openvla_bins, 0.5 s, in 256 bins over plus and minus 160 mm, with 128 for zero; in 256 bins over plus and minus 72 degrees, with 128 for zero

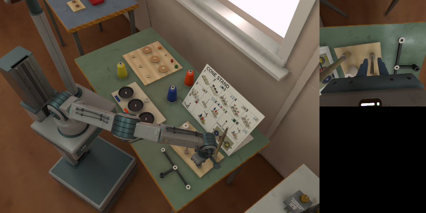R 204 278 1221, 0 57 82, -81 49 -33, 28. Base. Camera 1236, 0 -58 -82

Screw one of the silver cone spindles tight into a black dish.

128 134 137 128 128 128 65 128 128 128
